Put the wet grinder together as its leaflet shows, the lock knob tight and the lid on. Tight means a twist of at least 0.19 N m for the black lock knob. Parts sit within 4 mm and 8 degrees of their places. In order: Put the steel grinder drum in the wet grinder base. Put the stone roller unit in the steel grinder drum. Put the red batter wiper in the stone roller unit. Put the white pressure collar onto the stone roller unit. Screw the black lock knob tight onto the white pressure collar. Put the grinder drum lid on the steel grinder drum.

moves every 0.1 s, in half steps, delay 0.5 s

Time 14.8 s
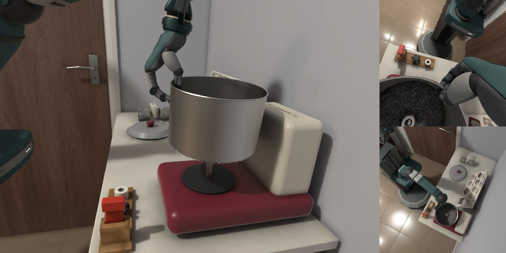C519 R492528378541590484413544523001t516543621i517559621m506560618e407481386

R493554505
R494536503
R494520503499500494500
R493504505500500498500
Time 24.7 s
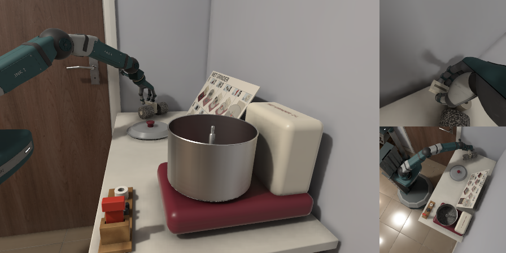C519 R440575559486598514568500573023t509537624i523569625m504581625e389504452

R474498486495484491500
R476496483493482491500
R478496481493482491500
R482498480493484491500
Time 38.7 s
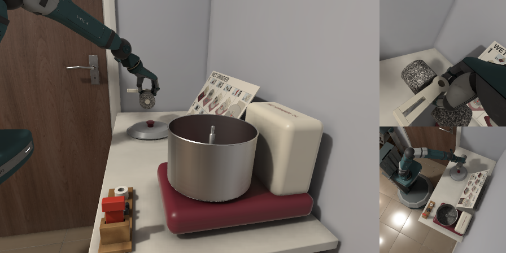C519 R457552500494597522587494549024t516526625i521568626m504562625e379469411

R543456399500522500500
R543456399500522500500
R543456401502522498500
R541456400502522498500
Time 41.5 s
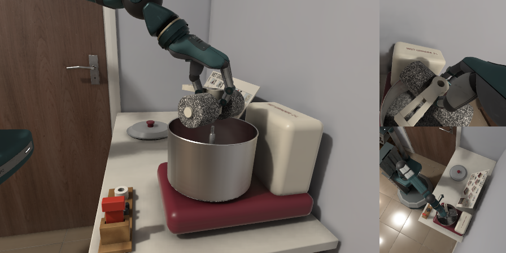C519 R513527371518596520590492457023t515526624i523567626m504562625e389470382

hold
Rt507529489i496475490
hold
hold
R498498500504504501500i500475491
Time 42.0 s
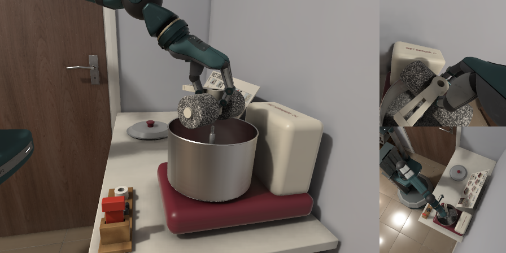C519 R513527371518596520590492457023t515526624i523567626m504562625e389470382

R498506498506506501500
R499514496506506501500t502529490i501476492m501495498
R499518496506506501500
R498520498
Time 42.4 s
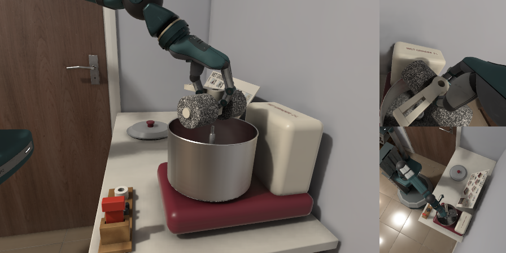C519 R513527371518596520590492457024t518526625i519568626m504561625e389470382

R498522500
R498524502
R498524502
R498522502
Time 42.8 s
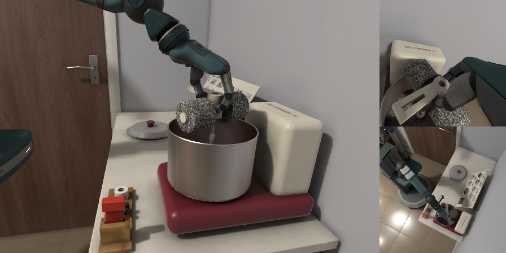C519 R513530370518596522588494453024t518526625i519568626m504561625e390470382

R498520502t502529489i501475491
R498510502
hold
R498490502
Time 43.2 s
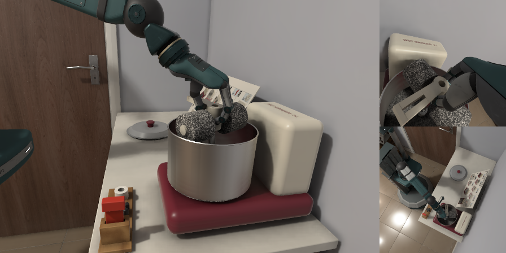C519 R513537370518596523588495452024t517526625i519568626m504561625e391471382

hold
R498496502
R498514502
R498534502
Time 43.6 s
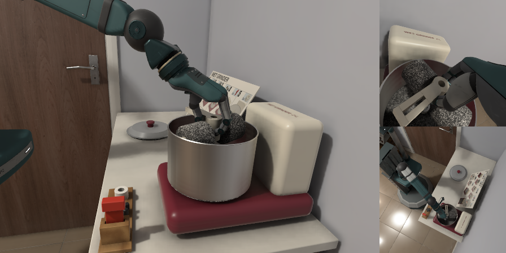C519 R513542370518596523588495452024t515526624i521568626m504562625e392471382

R500548502
R498550502
R498542500
R498530500
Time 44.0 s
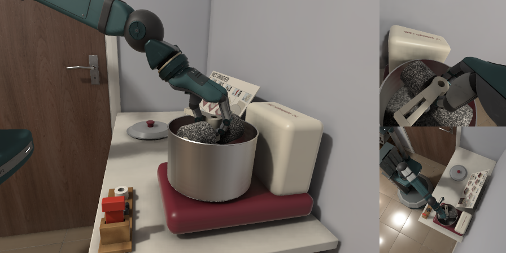C519 R513542370519596523588495452024t515526624i522568626m504562625e392472382

R498512502
Rt506530490
hold
hold
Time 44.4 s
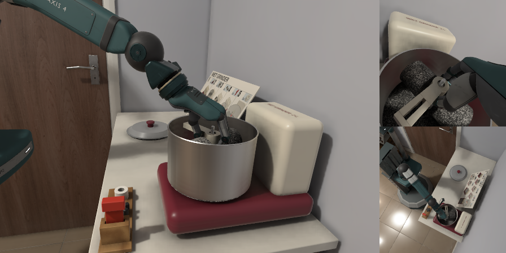C519 R513554370518596523588495452024t515526624i522567626m504562625e396473381

Rt502483500i500511500m500508499
Rt506477501i500515501m500510501
Rt508474500i499515501m501514504
R500506500t507476499i499515500m500514503
Rt506481497i500510500m500515502
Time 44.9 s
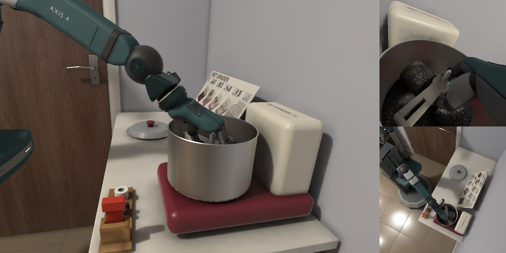C519 R513557370519595523588494452024t515526624i522567626m504562625e397474381

Rt502487498i501506500m500514501
Rt496492498i501503500m500514500
Rt494498499i500503500m500512499
Rt498499499i500503500m500511498
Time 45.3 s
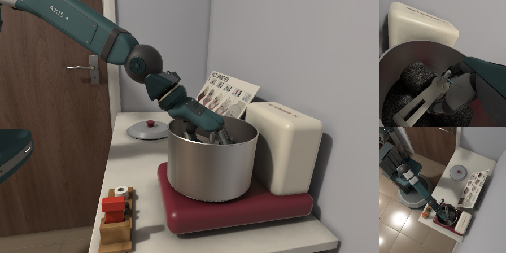C519 R513557370519595523588494452060t520503625i521582627m505574627e397474381

Rt505500500i500505500m500511498
Rt507500500i499506499m500509498
Ri499508499
Rt503501500i500509497
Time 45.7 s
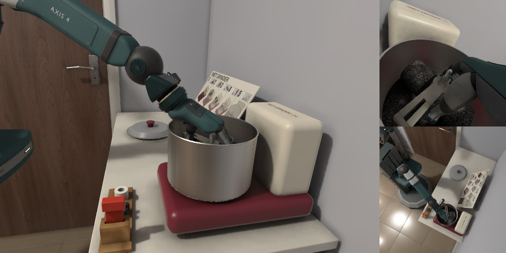C519 R513557370519595523588495452090t520486623i522590627m505592628e397474381

Rt501501501i500507498
Rt498504502
R502500498t496504501
Rt495504500
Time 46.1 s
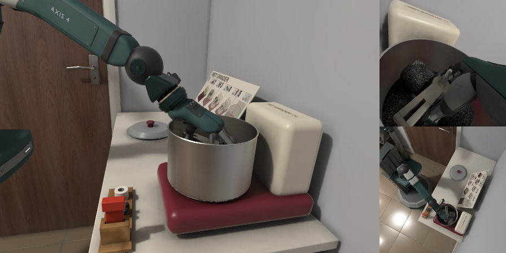C519 R513557370519595523588495452096t523486622i521597627m505605626e397474381

Rt496503500
Rt499501500
Rt500501500
R497490496500502500500t499500500
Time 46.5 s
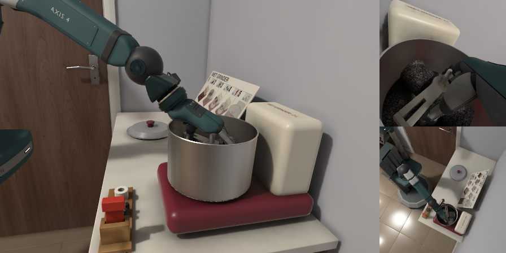C519 R513557370519595523588495452096t522487623i521605625m505606625e397474381

R493474493t498501500
R493454493500502500500
R495438493
R497432496
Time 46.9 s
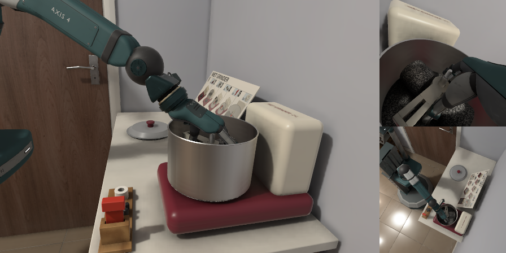C519 R513557370519595523588495452096t518490623i521605624m505606625e397474381

R498428500500500502500
R495438509497494510500
R487456523493484519500
R482472532490478527500
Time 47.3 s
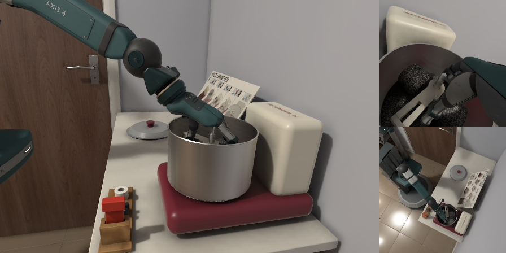C519 R512550369519595523587495451096t516491623i521605624m505606625e393472381

R481484536492476529500
R481490538492474531500
R479492538492474531500
R479492540494472531500
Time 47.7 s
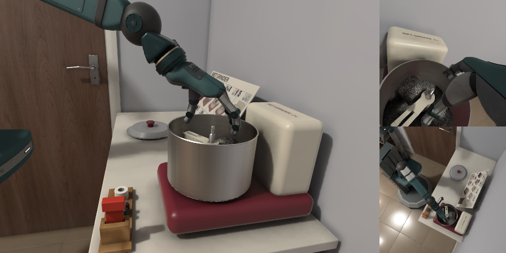C519 R511536370514597522589498454096t516491623i521605624m505606625e391471382

R479492538494472529500
R481494538494472529500
R479498538496472530500
R484516532497476524500
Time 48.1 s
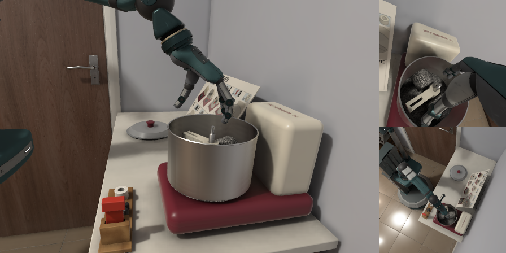C519 R506533377488598516594516471096t516491623i521605624m505606625e396473383

R489544521498484516500
R491562507
R488562498
R474544485500504500500
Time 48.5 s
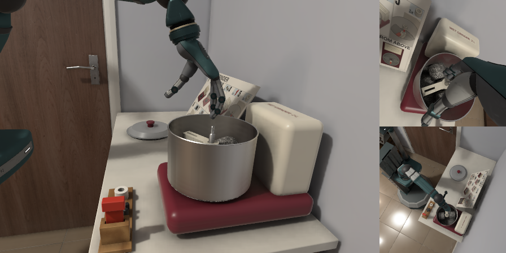C519 R500531385465593506593536489096t516491623i521605624m505606625e404478385

R457520470500506500500
R455504462500508500500m498498500
R465502461500508502500m495492502
R478502465500508502500m493488503
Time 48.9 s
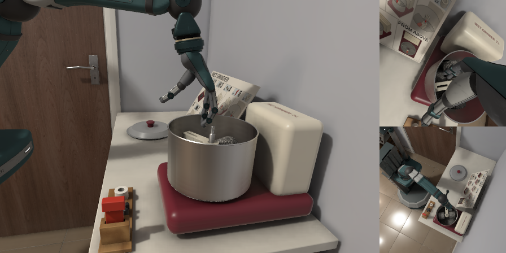C519 R497541388455589501589545498096t516491623i521605624m505606625e405479386

R486500468500508502500m493487503
R489498472m493487502
Rm494493500
R499502492500504500500m497502499
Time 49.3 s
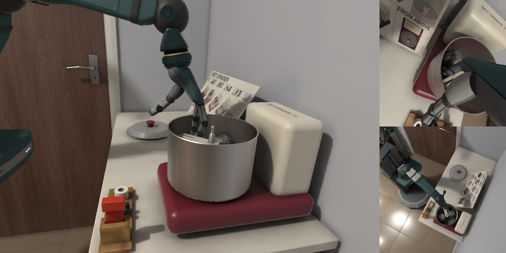C519 R489545383456590503589544494096t516491623i521605624m507611624e398475384

Rm501512497
R499500494m505515498
Rm508515498
Rm509515496
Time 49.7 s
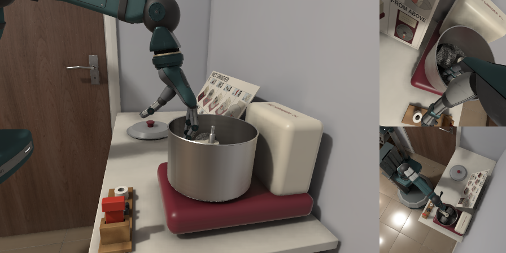C519 R487545378455589504589545492095t516491623i521605624m501597627e397474383

Rm506513496
Rm499506498
Rm494495502
Rm491485504
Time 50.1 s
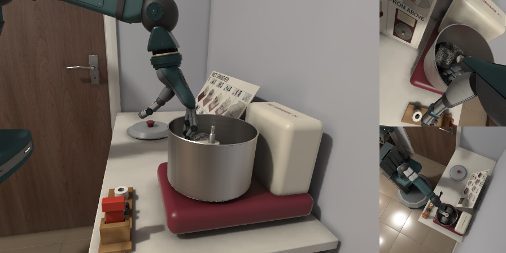C519 R486545378455589505589545491096t516491623i521605624m505605625e396473383

R500500498m492485503
Rm493485502
Rm493487501
Rm494493501
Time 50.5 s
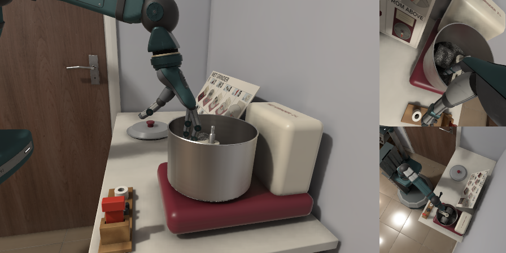C519 R486545377455589505589545490096t516491623i521605624m510618622e396474383

Rm496503501
Rm500513499
Rm505515498
Rm508515498
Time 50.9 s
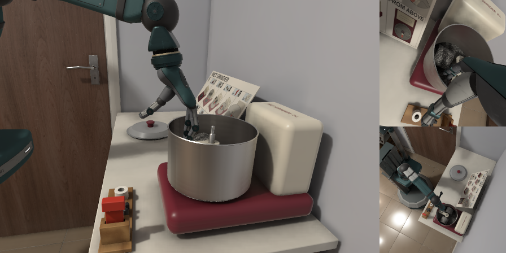C519 R487545378456589505589545491096t516491623i521605624m503600626e396474383

Rm509515496
Rm506513496
Rm500507497
Rm495496501
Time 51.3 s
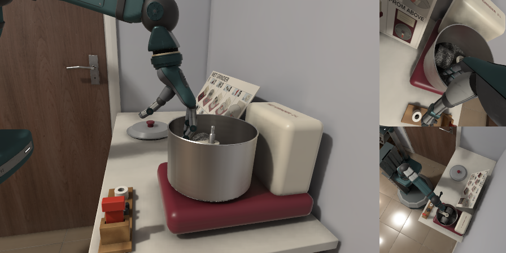C519 R486545378455589505589545491096t516491623i521605624m502599627e396473383

Rm491487503
Rm492485503
R498490500m493485502
R498472502m493486502
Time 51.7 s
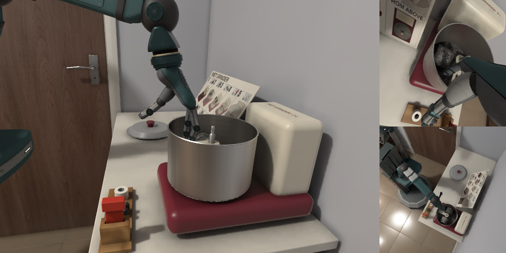C519 R487545377455589505589545490096t516491623i521605624m511617623e396474383

R496448498500498500500m496493501
R493428489499494496500m502505500
R484436470495488489500m505510499
R469464446490480483500m504510499
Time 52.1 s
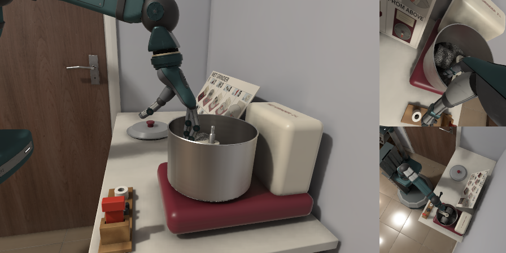C519 R487545378455589505589545491096t516491623i521605624m504604625e396473383

R461488430485476478500m502505499
R459496426481474475500
R459506426479474477500
R459522424477476479500
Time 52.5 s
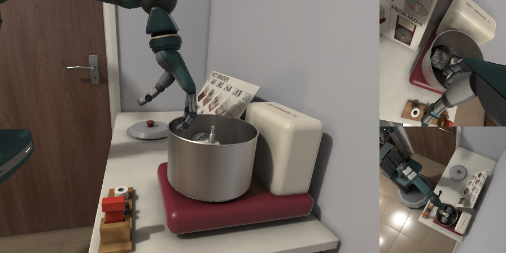C519 R485533376458591502590542493096t516491623i521605624m501599626e392471383

R461546428475478479500
R464572435474482483500
R471586444477486487500
R478588455481488490500
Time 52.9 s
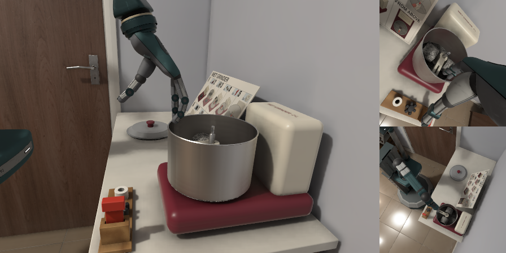C519 R478530361474596485596527506096t516491623i521605624m504606625e376465382

R482574467487492492500
R487552478491496495500
R494530487494496497500
R497512496
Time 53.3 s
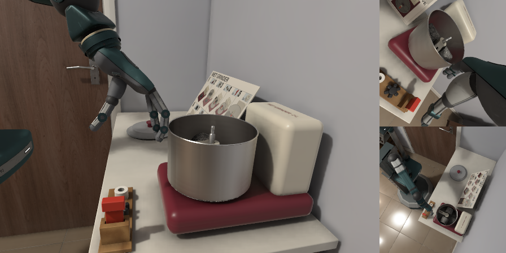C519 R471542346492593465597515517096t516491623i521605624m504606625e367463383

hold
hold
hold
Rt503500501m500499500
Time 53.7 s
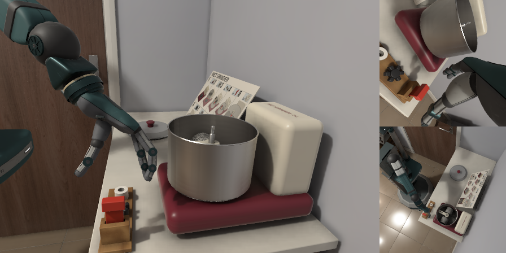C519 R468556340498590456597512521096t516491623i521605624m504606625e368464382

Rt500499501i498500500m500485500
Rt499498500i496500500m501453485
Rt498497499i495500499m502445465
Rm502459453
Rm502483465
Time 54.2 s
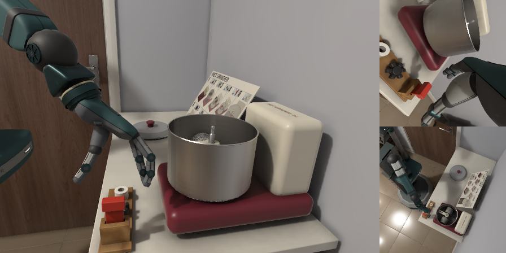C519 R467557339499590456597512521096t516491623i521605624m504606625e368464382

Ri499501500
Rm500499495
Rt500499500
Rm500500499
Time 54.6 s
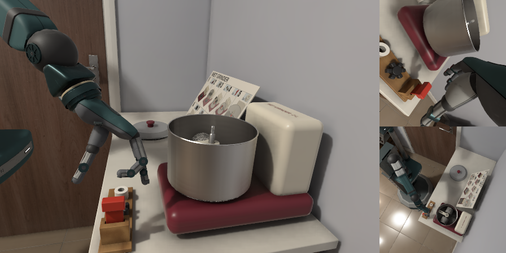C519 R467557339499590456597512521073t516489623i516605624m505548592e368464382

R500510498500500500500t500517502i500488502
R498526498t500516502
R498538498t500513501i500487501
R498540500t500508499i500489500
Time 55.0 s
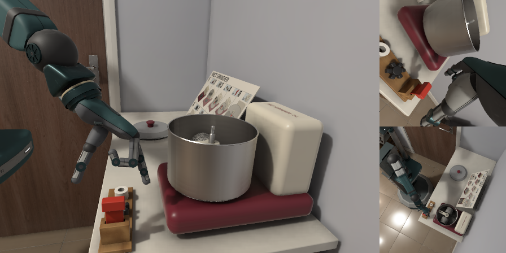C519 R467557339499590456597512521072t515488623i515606624m506544575e368464382

R500536500t500509499i500489499
R500530500t500510500i500489500
R500520500t500504500i500497500
Rt501513499i501489499m500500498
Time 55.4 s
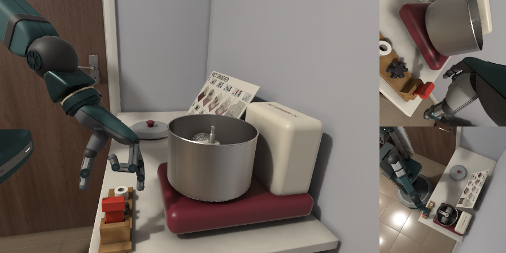C519 R467562339498590456597512521050t515503625i515593626m506544574e371464381

Rt500501500i500497500m500500499
Rt500511498i501486498m500500498
Rt499497500i499503500m500500501
Rt499503500i499497500
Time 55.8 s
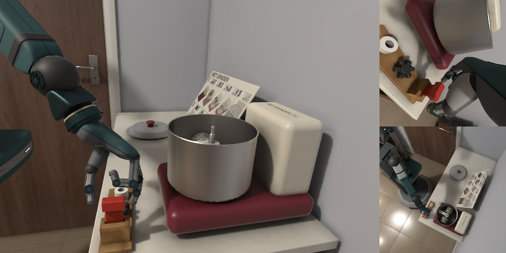C519 R467568339499590456597512521034t515513625i515581625m506544574e374465380

Rt500501500i500499500m500500501
Rt500503500i500496500m500500497
Rt500504500i500496500
Ri500496500m500500497
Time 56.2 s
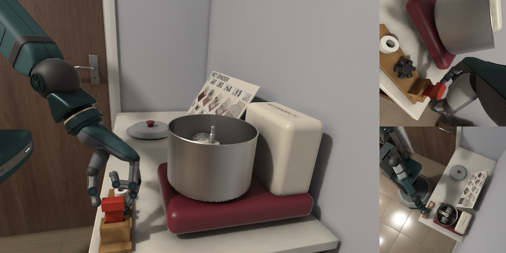C519 R467568339499590456597512521024t515519624i516573625m506544573e374465380

Rm500500497
Rt500505499i500495499m500500497
hold
hold
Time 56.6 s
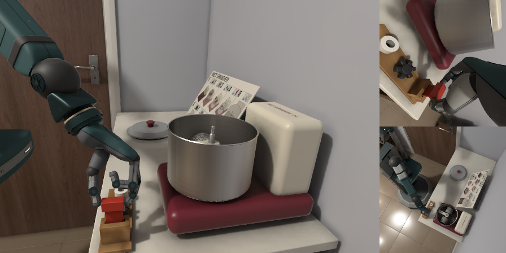C519 R467568339499590455597512521023t515520624i515573625m506544571e374465380

R500484500
R500464500
R498442500
R500426500
R504412502
